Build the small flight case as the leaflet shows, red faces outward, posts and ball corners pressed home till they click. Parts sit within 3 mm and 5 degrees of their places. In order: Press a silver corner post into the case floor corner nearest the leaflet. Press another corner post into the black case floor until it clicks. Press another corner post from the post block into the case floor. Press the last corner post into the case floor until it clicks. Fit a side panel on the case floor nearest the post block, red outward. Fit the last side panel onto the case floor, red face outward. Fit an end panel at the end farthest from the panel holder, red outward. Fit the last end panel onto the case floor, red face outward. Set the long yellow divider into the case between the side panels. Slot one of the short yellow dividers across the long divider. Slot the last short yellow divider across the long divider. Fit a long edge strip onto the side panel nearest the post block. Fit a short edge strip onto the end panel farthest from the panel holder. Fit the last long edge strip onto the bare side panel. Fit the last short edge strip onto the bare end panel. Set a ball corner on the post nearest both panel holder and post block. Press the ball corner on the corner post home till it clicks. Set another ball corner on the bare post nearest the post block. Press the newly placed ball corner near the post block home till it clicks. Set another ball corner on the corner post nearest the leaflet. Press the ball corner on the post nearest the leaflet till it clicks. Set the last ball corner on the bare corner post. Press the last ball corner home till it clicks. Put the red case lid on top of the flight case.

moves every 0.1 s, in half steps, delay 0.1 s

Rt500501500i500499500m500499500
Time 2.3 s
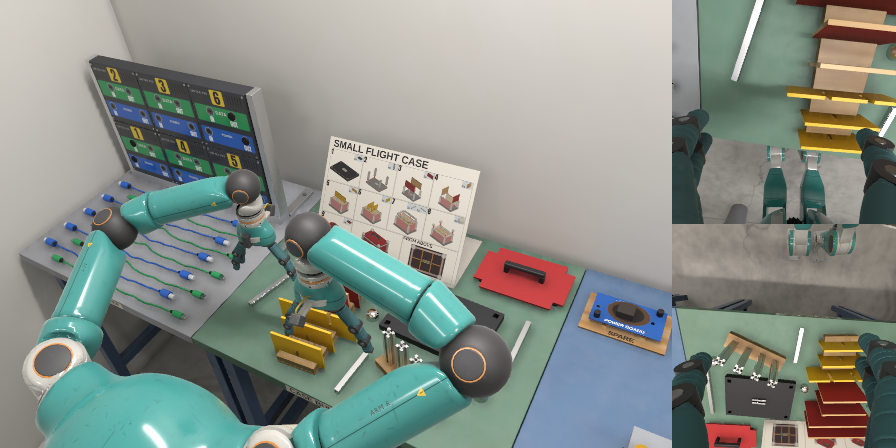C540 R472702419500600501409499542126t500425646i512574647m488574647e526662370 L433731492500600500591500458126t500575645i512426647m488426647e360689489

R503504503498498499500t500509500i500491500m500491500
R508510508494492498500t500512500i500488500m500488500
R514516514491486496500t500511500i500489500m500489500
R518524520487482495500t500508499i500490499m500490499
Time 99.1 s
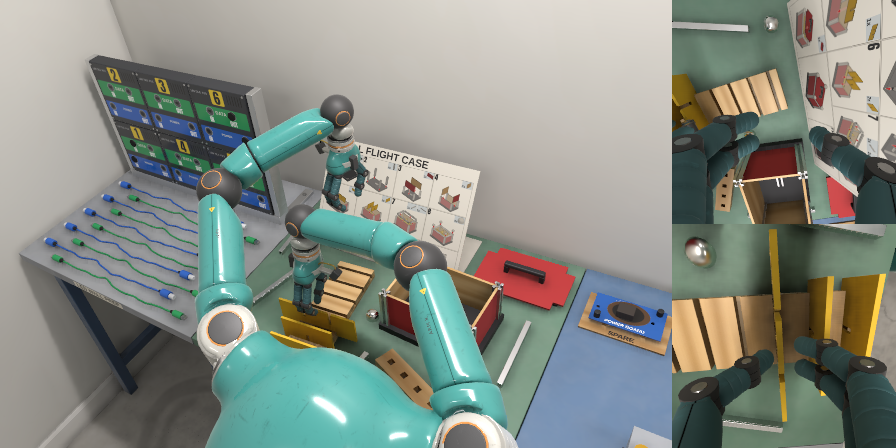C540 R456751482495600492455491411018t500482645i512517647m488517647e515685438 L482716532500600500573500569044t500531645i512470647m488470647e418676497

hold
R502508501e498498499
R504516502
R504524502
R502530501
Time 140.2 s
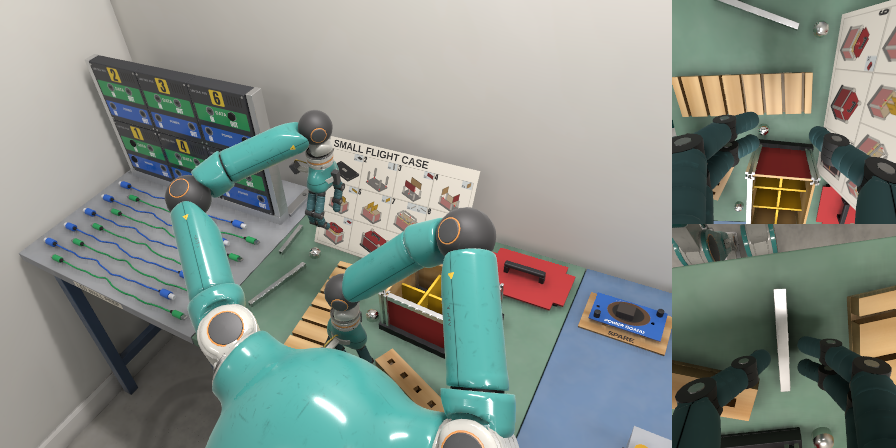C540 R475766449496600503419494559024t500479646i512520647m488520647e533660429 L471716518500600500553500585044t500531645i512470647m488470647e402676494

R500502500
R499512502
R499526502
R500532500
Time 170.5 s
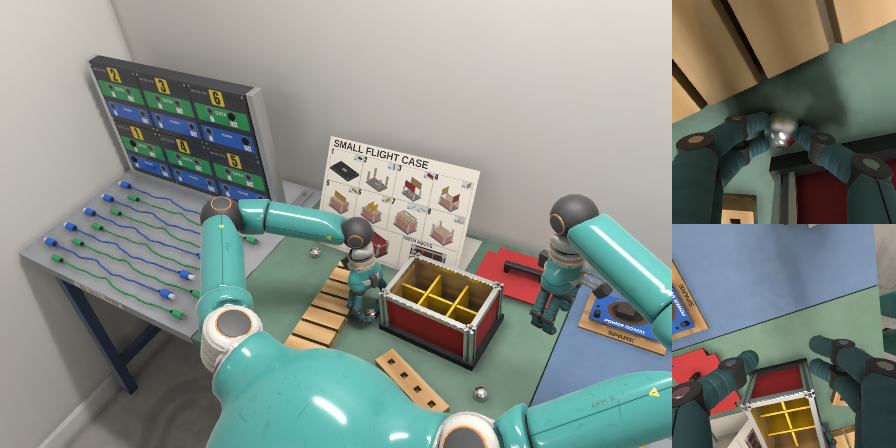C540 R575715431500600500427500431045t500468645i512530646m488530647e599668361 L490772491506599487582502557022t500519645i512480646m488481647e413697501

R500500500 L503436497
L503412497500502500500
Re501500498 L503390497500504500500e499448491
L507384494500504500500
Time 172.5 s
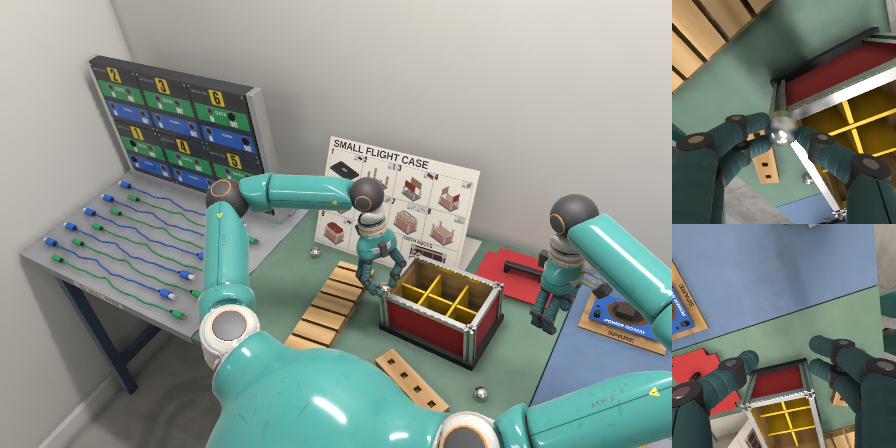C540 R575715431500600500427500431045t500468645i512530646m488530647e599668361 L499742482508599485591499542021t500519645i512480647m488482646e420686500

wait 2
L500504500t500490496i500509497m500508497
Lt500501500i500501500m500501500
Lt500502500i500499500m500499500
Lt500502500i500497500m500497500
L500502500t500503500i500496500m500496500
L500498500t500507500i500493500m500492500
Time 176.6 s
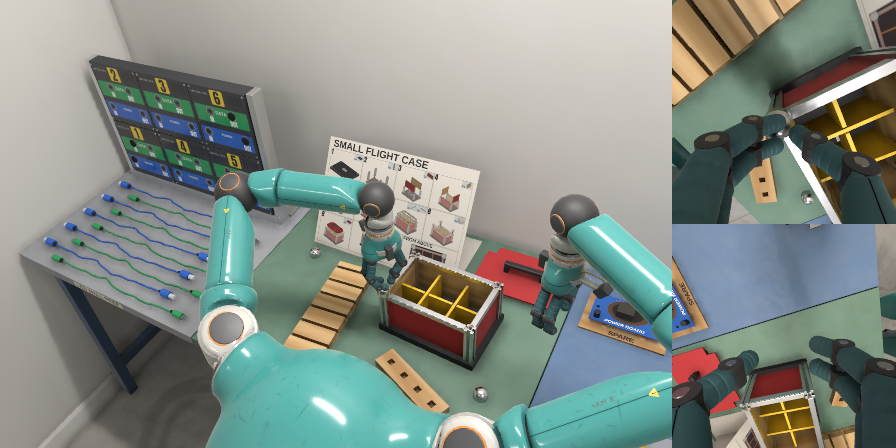C540 R576715432500600501429500430045t500468645i512530646m488530647e600668362 L500738482502600501591498542014t500519646i512488645m488488645e427680499

R530498532500482500500e498494516 L500476489498496504500i500458501m500460502
R538498539500478500500 L516456478500490500500i500489499m500489499
R546500541501474498500 L533460462500484500500i500511499m500510498
R544502535501478498500 L547474448500480500500i500518499m500517498
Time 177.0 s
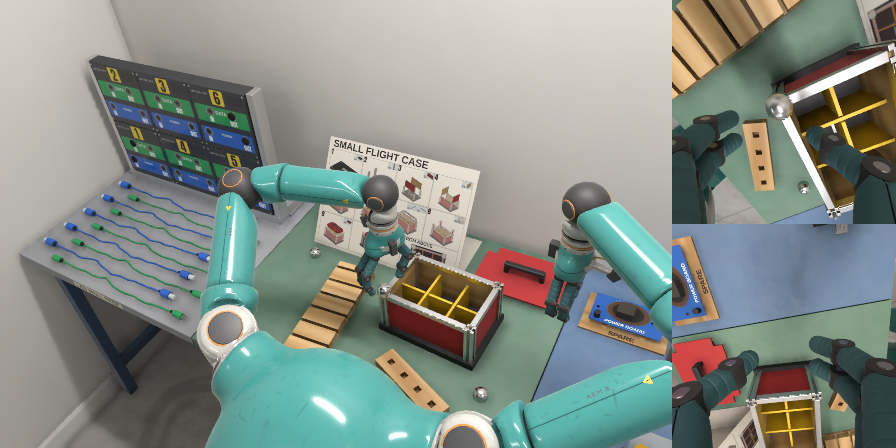C540 R584714440500600501442500419045t500468645i512530646m488530647e599668367 L503731477500600500588500548054t500529646i512457648m488458648e432676498

R529502525500486500500 L554484442500478500500i500515499m500513499
R514502514500492500500 L560492434497474501500e576478479
L565498427497470501500
L570500421500468500500
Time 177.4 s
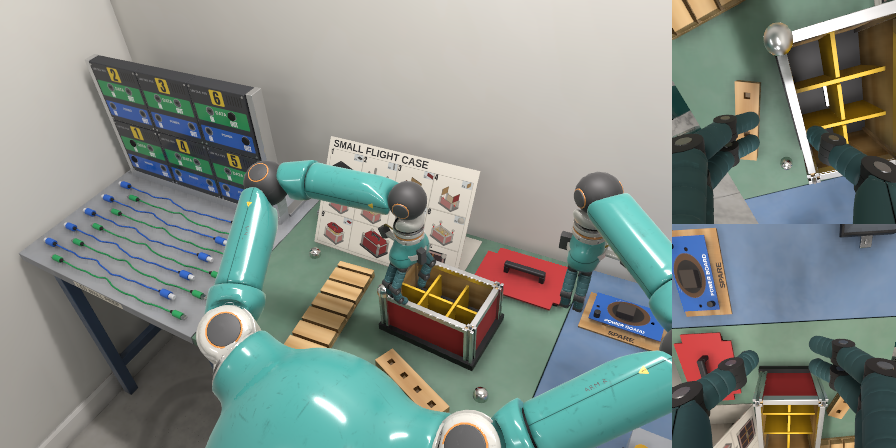C540 R588715444500600500448500415045t500468645i512530646m488530647e599669370 L517729462499600499576501565041t500529646i512471647m488471647e449672493

L572500420500468500500
R500500500 L572504420498468499500
L569510423498468499500
L561530432500472500500
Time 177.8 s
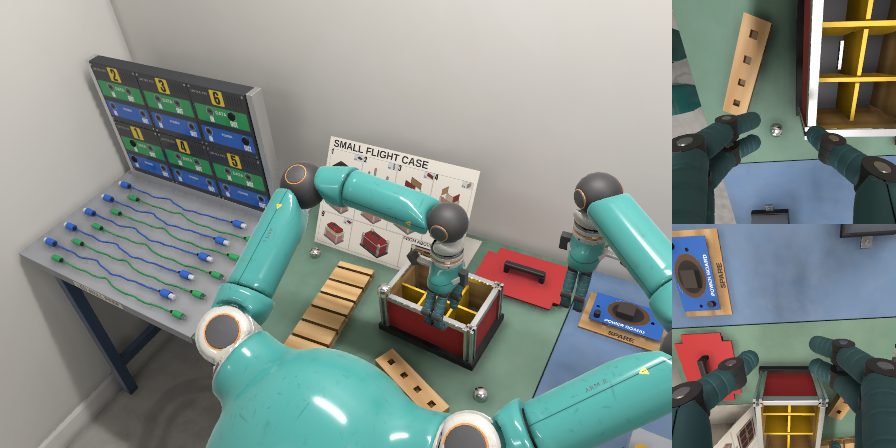C540 R588715444500600501448500415045t500468645i512530646m488530647e599669370 L532730444499600498558502581041t500529646i512471647m488471647e468670483

L548562446500478500500
L536590461498484499500
L527606472498488499500
L521608476500490500500e538546486
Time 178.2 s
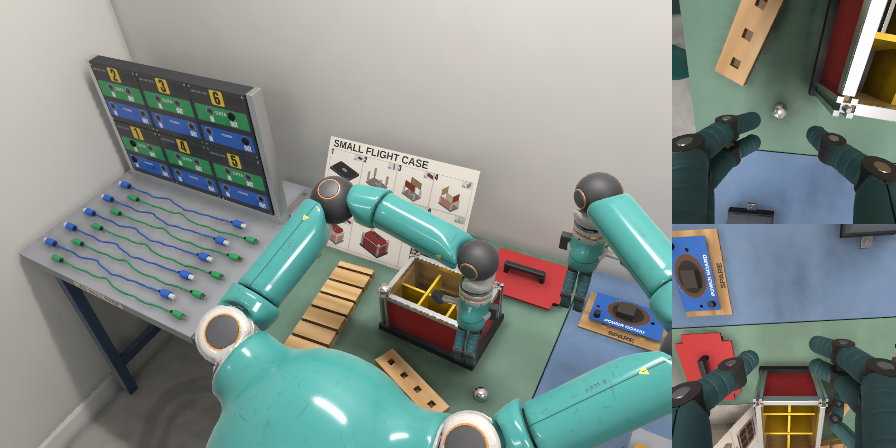C540 R588715444500600501447500415045t500468645i512530646m488530647e599669370 L541748434499600498546502589041t500529646i512471647m488471647e481678477

L517596481500492500500
L514574486
L508550490499496497500
L504524495
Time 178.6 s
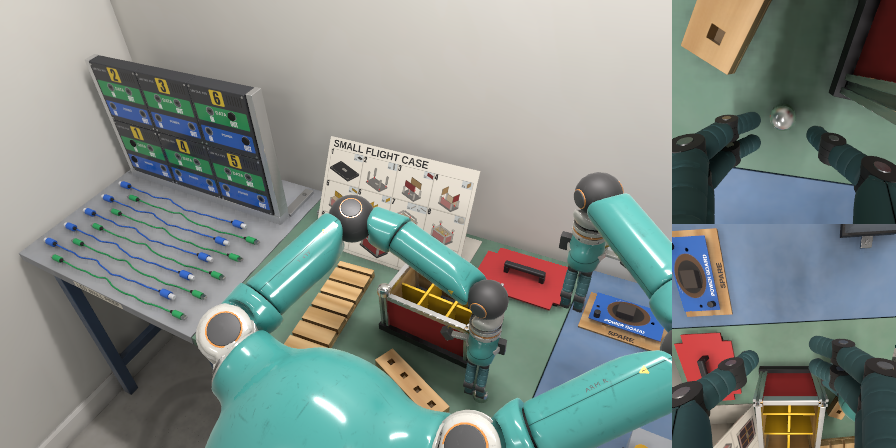C540 R588715444500600501447500415045t500468645i512530646m488530647e599668370 L544764431499600498542503591041t500529646i512471647m488471647e486686475

R500500500 L501508498500500500500
hold
hold
L500508500
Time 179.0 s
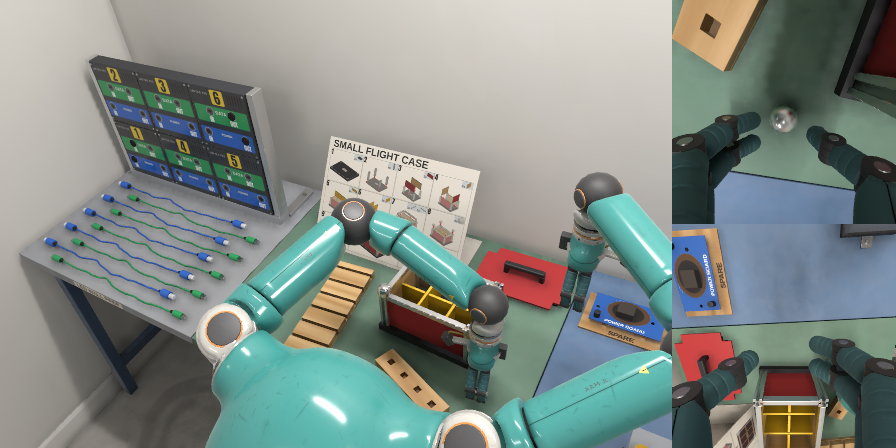C540 R588715444500600501447501415045t500468645i512530646m488530647e599668370 L544766430499600498542503591041t500529646i512471647m488471647e487686475

L500516500
L500526500
L501534503
L499530502
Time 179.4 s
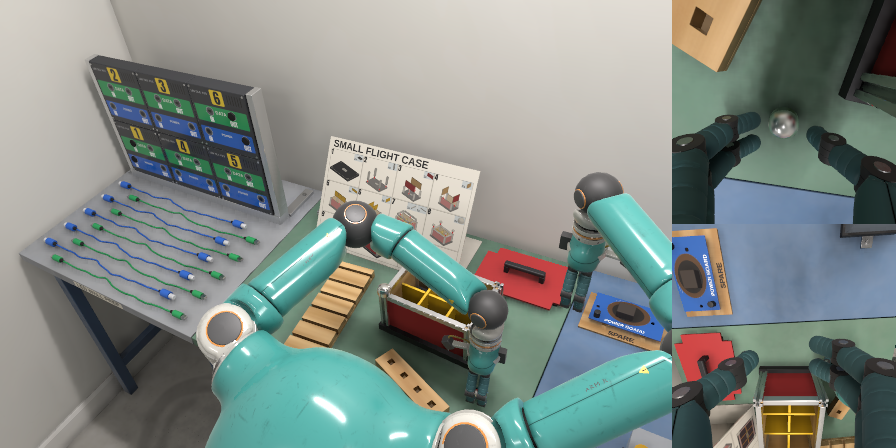C540 R588715444500600501447500415045t500468645i512530646m488530647e599668370 L544771431499600498542503591041t500529646i512471647m488471647e488689475

L500520500
L501510498
hold
hold
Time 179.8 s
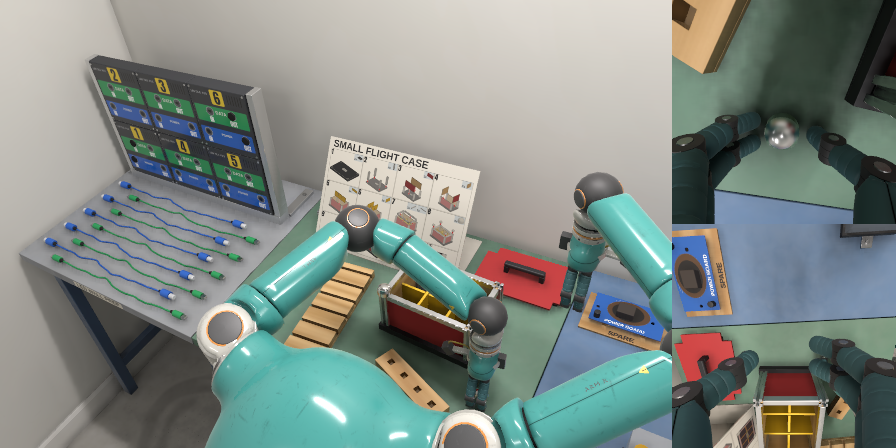C540 R588715444500600501447500415045t500468645i512530646m488530647e599668370 L544773431499600498542502591041t500529646i512471647m488471647e488691475

hold
Lt500494500i500505500m500506500
hold
Li500505500m500506500
Lt500494500i500505500m500506500
Lt500494500i500505500m500506500
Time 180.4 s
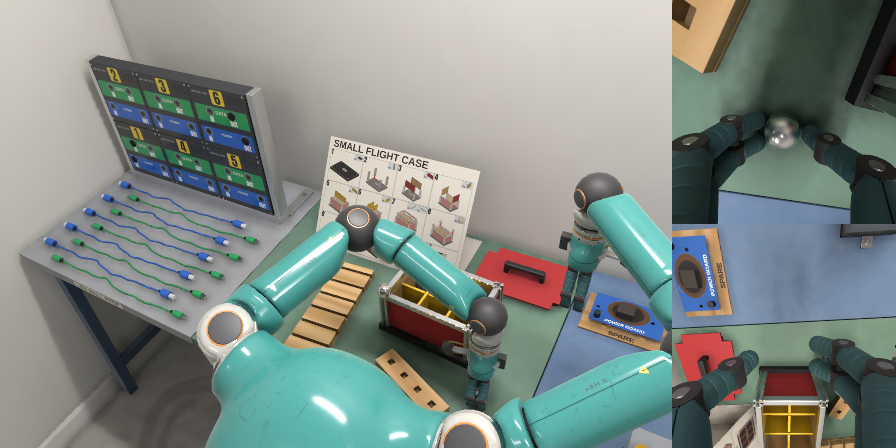C540 R588715444500600501447500415045t500468645i512530646m488530647e599668370 L544773431499600498542502591030t500524646i512476647m488477647e488691475

Lt500494500i500505500m500506500
Lt500498500i500501500m500502500
Lt500491496i500506498m500507497
Lt500483493i500512496m500513495
Lt500477490i500517494m500518493
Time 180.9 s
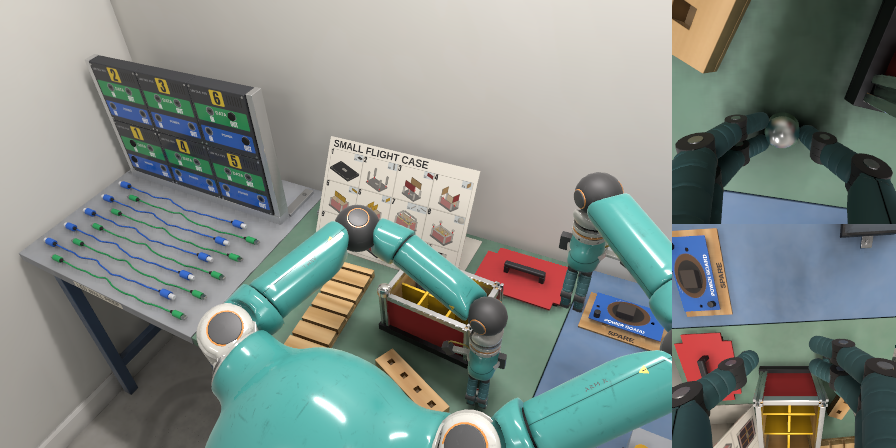C540 R588715444500600501447500415045t500468645i512530646m488530647e599668370 L544773431499600498542502591024t500521646i512479647m488480647e488691475

L500494500
L500484500
L500466504500498500500
L499446508500496500500
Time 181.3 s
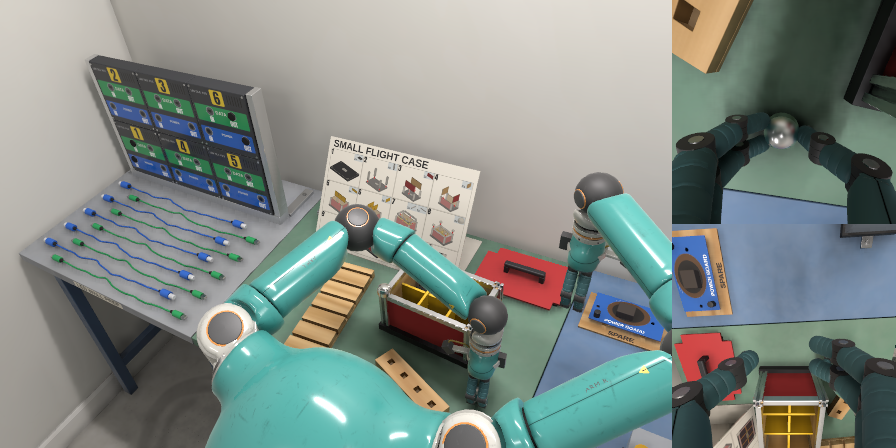C540 R588715444500600501447500415045t500468645i512530646m488530647e599668370 L544771431499600498542503591022t500519645i512480646m488480647e487689475

L499426513500494500500
L498408516500492500500
L498398521500490500500
L498404521500490500500
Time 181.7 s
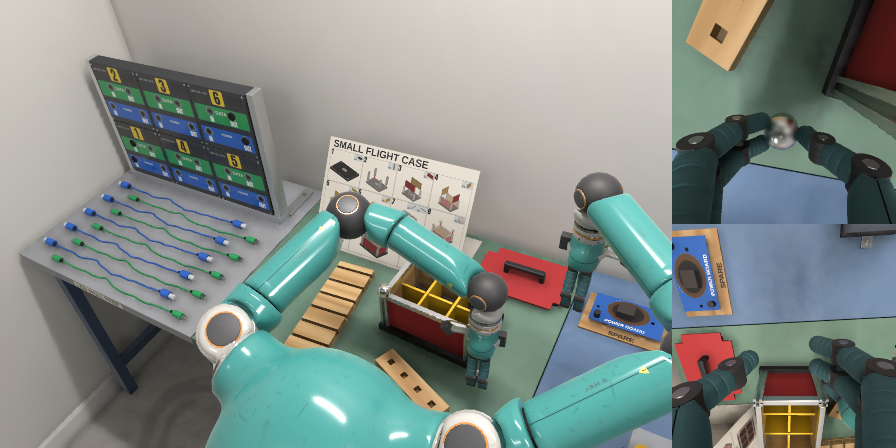C540 R588715444500600501447500415045t500468645i512530646m488530647e599668370 L544753434499600498537502593022t500519645i512480646m488480647e482679476

L497420527500486500500
L494450541499480502500
L491474553499476502500
L491492557500474500500
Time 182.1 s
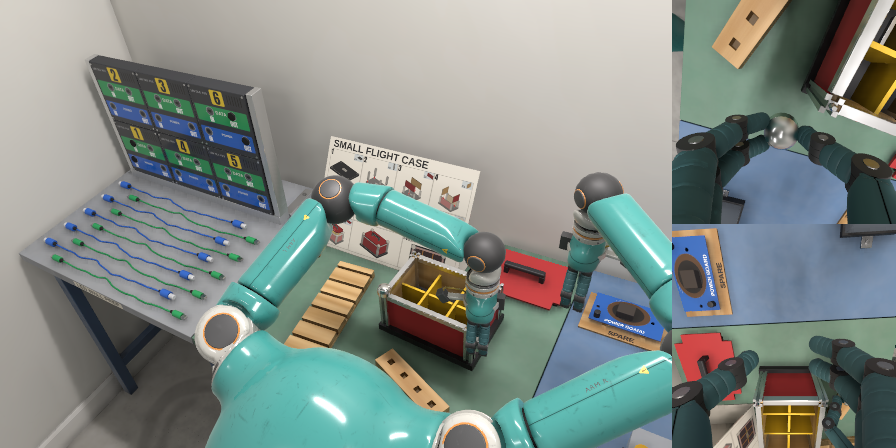C540 R588715444500600501447501415045t500468645i512530646m488530647e599668370 L543739441499600497525503597022t500519645i512480646m488480647e477673479

L492500551502476501500
L496500535502482501500
L499500519500490500500
hold
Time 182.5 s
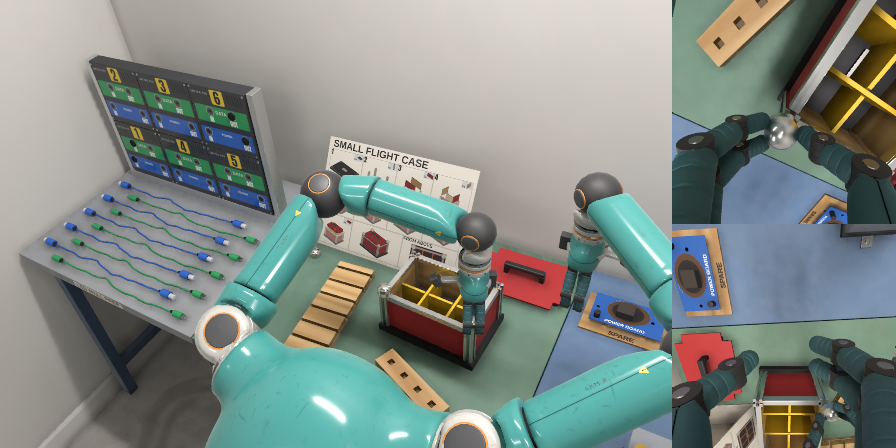C540 R588715444500600501447500415045t500468645i512530646m488530647e599668370 L542738451500600498510502600022t500519645i512480646m488480647e473673482

hold
hold
L500508500503500499500
L500518500503500497500
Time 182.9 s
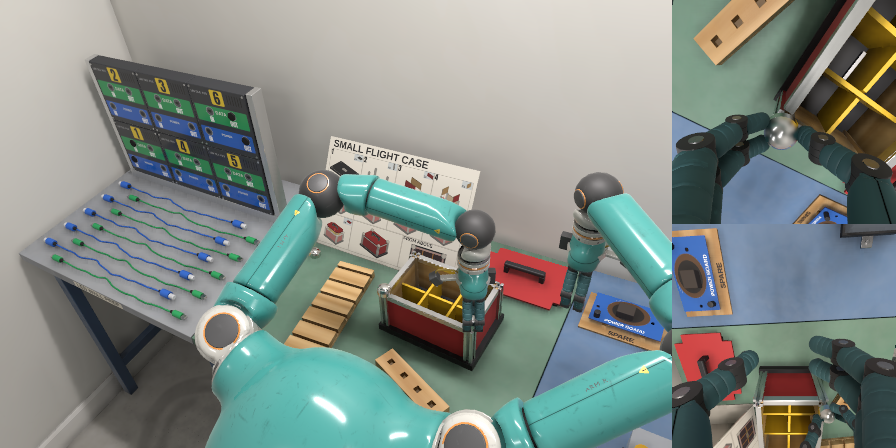C540 R588715444500600501447500415045t500468645i512530646m488530647e599668370 L542738452500600498509502600022t500519645i512480646m488480647e473673482

L500522500
L500518500
L500510500
hold
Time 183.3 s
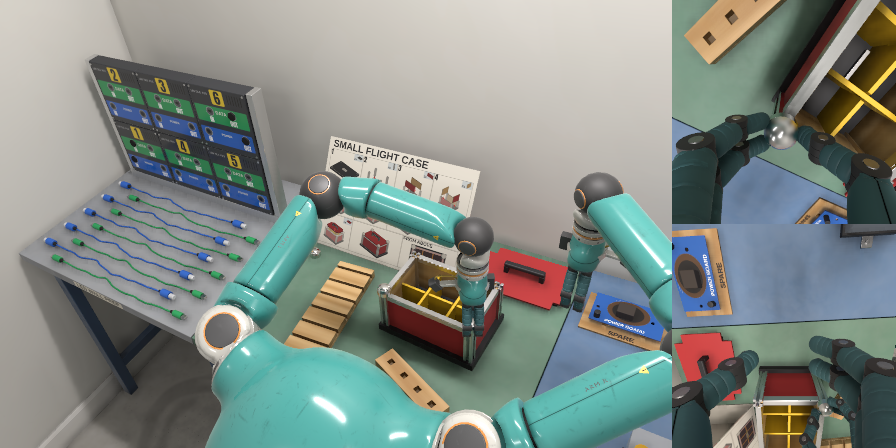C540 R588715444500600501447500415045t500468645i512530646m488530647e599668370 L542742452501600499509501600022t500519645i512480646m488480647e473674482

hold
Lt500489496i500509497m500509497
L500504500t500499500i500501500m500501500
Lt500501500i500499500m500499500
L500502500t500502500i500497500m500497500
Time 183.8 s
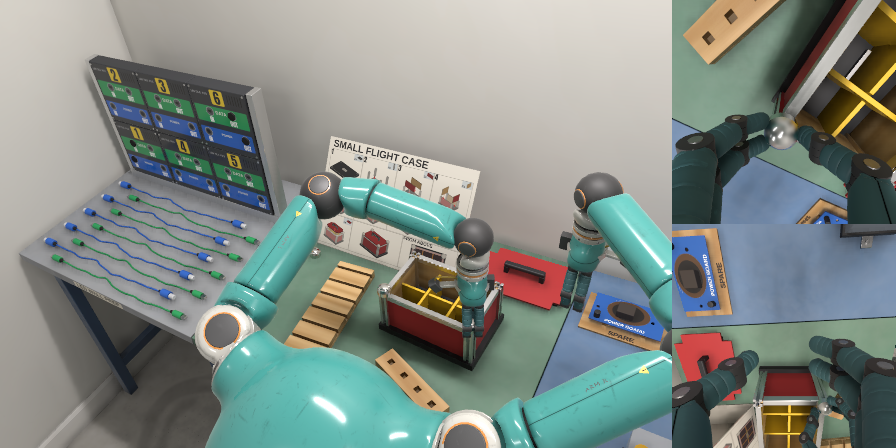C540 R588715444500600501447500415045t500468645i512530646m488530647e599668370 L542742451501600499509501600025t500521646i512479647m488479647e473674482

L500500500t500503500i500496500m500496500
L500498500t500507500i500493500m500494500
L500490500i500495500
L500480500i500498500
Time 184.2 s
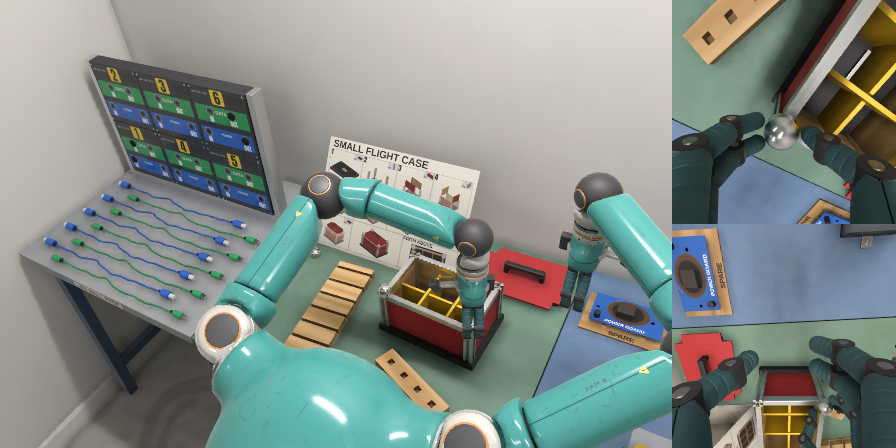C540 R588715444500600501447500415045t500468645i512530646m488530647e599668370 L542742452501600499509501600037t500527646i512473647m488474647e473674482

L500476500502500501500
L499480502
L499488502
hold
